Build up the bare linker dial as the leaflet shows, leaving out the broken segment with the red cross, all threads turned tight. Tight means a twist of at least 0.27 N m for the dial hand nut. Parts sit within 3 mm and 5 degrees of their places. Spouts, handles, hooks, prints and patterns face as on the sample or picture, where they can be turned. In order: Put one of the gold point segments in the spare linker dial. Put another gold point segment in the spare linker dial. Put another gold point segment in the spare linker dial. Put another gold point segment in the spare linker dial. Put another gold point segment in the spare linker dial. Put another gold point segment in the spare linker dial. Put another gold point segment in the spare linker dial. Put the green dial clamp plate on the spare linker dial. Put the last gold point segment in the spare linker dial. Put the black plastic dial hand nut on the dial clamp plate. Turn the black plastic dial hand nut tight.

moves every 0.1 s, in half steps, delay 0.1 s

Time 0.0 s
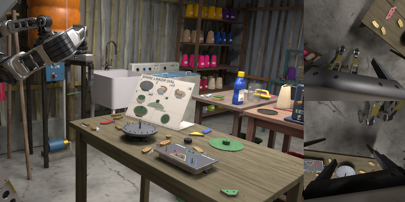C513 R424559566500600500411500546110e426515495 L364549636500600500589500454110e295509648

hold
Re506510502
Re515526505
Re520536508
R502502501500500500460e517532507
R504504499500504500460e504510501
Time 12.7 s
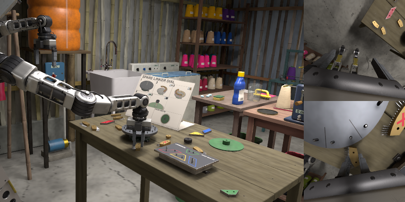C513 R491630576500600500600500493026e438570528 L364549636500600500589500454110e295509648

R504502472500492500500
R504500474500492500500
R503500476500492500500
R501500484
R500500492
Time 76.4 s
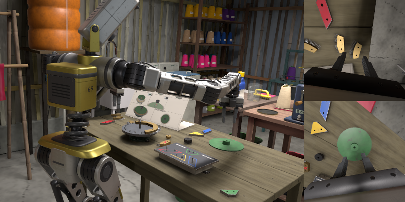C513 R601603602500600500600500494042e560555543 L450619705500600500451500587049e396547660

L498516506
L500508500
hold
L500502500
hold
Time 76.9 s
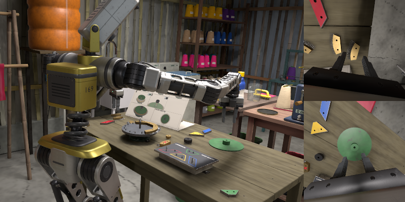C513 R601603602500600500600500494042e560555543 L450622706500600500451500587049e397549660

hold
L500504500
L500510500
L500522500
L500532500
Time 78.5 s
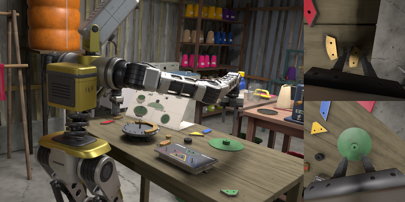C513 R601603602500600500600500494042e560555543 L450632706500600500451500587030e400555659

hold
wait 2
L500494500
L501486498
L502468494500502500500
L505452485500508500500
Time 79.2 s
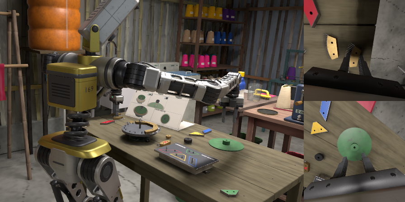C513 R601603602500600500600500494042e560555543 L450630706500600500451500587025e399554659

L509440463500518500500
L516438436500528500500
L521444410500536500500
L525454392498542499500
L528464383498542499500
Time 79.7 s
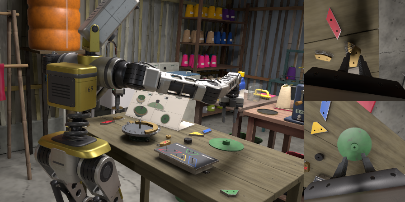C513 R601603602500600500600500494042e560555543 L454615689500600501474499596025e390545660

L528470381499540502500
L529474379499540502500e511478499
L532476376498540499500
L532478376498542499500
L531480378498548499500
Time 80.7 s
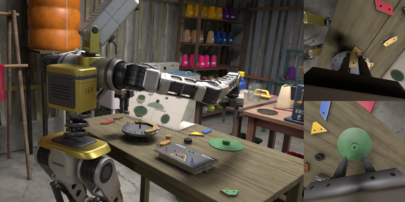C513 R601603602500600500600500494042e560555543 L470604623500600501558500582025e406537659

L531516392500530500500
L524524415500520500500
L516530440498512499500
L509534469498506499500
L504530489
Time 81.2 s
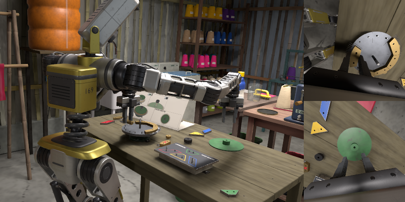C513 R601603602500600500600500495042e560556543 L476610599500600500574500567025e427540651

L501518496
L500510500
hold
hold
hold
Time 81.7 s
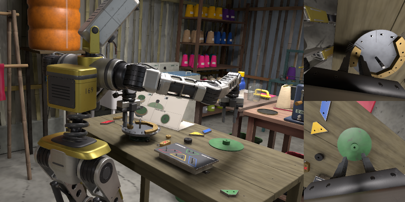C513 R601603602500600500600500494042e560556543 L477614599500600500574500567025e429543650

L500500500
L499504502500502500500
L499510502
L500514500
L500516500
L500516500
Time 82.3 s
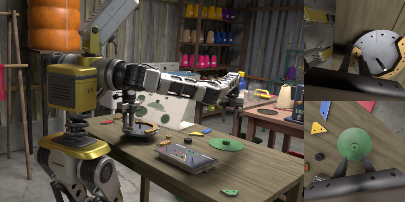C513 R601603602500600500600500494042e560556543 L477617599500600500575500566025e429544650

L500512500
L500506500
hold
L500500500
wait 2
L500500500500500500517
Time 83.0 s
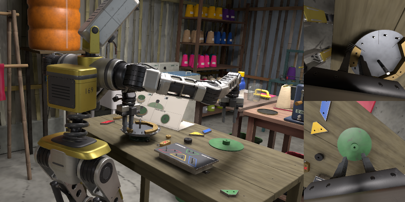C513 R601603602500600500600500494042e560556543 L477619599500600500575500566025e429546650

hold
hold
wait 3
L500496500
L499490502
L494478505
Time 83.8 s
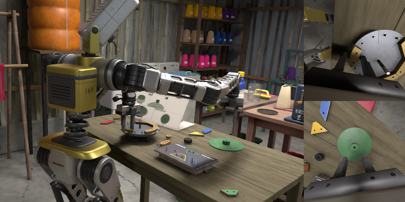C513 R601603602500600500600500494042e560556543 L477619599500600500575500566042e429546650

L489468509
L472466523
L452470540500502500507
L432484559500504500500
L418498571500504500500
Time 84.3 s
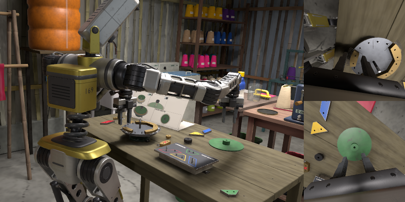C513 R601603602500600500600500494042e560556543 L470611604500600500575500566042e421541654

L409506579499504502500
L404510581499504502500
L404510581502504501500e361490501
L404510581502506501500
R500500500 L404510581
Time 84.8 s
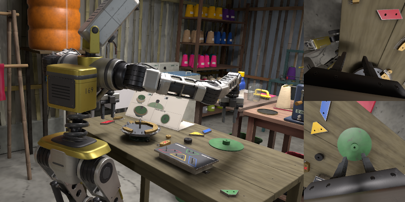C513 R601603602500600500600500494042e560555543 L446612625501600500578500563049e385539660

L404512581499504502500
L408512581499504502500
L414514574500504500500
L432520559502504501500
L449526543
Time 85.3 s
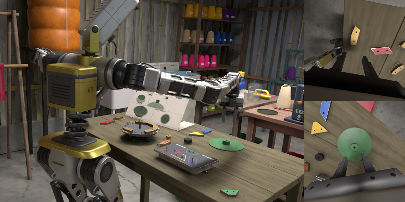C513 R601603602500600500600500494042e560555543 L420615647501600499580500559049e351540649

L471526527
L486522510
L497516503
L500508500
L502502501500502500500
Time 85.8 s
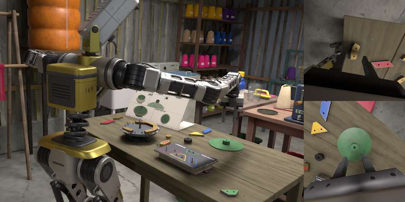C513 R601603602500600500600500494042e560555543 L413622654500600500581500559049e345542645

hold
L500500500500500500500
hold
L500502500
L502506501
L502512501500502500500
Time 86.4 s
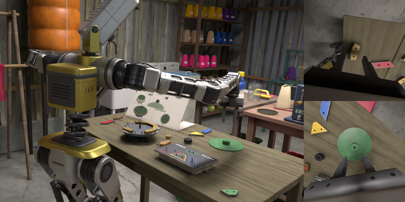C513 R601603602500600500600500494042e560555543 L413622654500600500581500558049e346543645

L502522501e512500510
L500530500
L502532501
L501532498
L500524500
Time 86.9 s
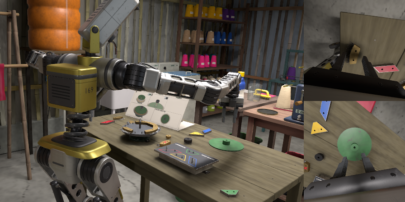C513 R601603602500600500600500495042e560555543 L413629654500600500582500557049e348544647

L500512500
L500506500
hold
hold
hold
L500498500500500500460
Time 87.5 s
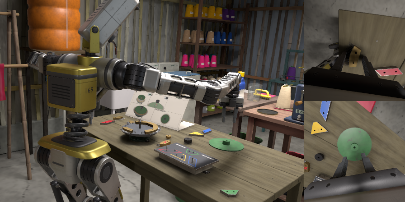C513 R601603602500600500600500494042e560555543 L413632654500600500582500557049e349545648

L500498500500500500460
L500500500500500500460
hold
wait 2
L500494500
L500488500
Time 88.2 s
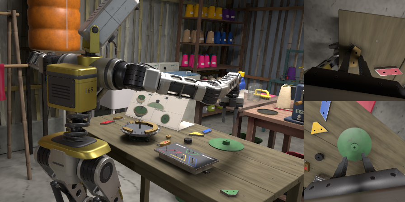C513 R601603602500600500600500494042e560555543 L413632654500600500582500557025e349545648

L506470495500502500500
L516454488500506500500
L537448476500512500500
L560452460500520500500
L582460446500526500500e579482543
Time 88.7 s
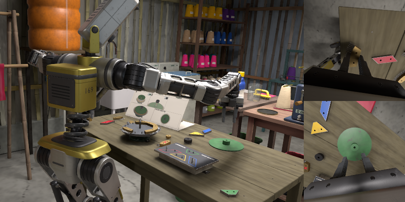C513 R601603602500600500600500494042e560555543 L419622650500600500586500552025e350543648

L595468435500530500500e604478549
L601470431500532500500
L601472429498534499500
L601472429498534499500
L601472431500532500500
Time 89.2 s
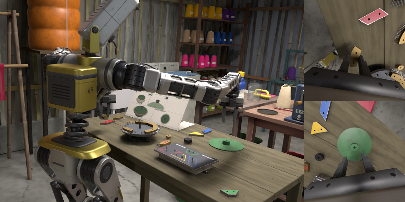C513 R601603603500600500600500494042e560555543 L445613631500600500597501524025e379538659

L598474432501532498500
L593480436501530498500e619490482
Re501494498 L574494450498524499500e592496480
L553508464498518499500
L527520481
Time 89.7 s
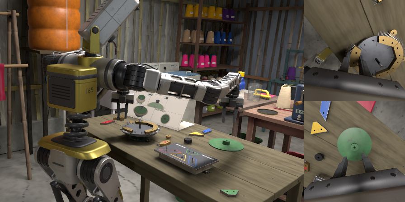C513 R601603602500600500600500495042e561555543 L469609615499600500600501498025e412536657

L511526493501504498500
L502518499
L500508500500500500500
hold
L500500500
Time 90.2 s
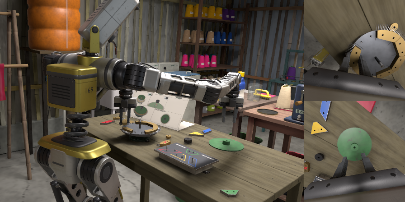C513 R601603602500600500600500494042e561555543 L472614613500600500600500495025e417540656

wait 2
L500502500
L498506499
L498510499
L500514500
L500516500
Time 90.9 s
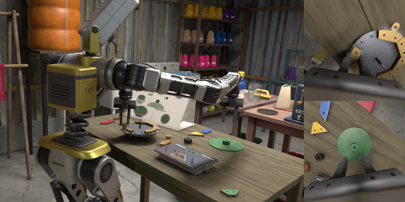C513 R601603603500600500600500494042e561555543 L471615613500600500600500495025e417541656

L500516500
L500510500
L500506500
hold
hold
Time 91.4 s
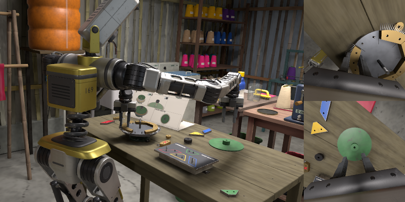C513 R601603603500600500600500495042e561555543 L471619613500600500600500495025e417543656

L500500500500500500517
hold
hold
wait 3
L500496500
L499488502
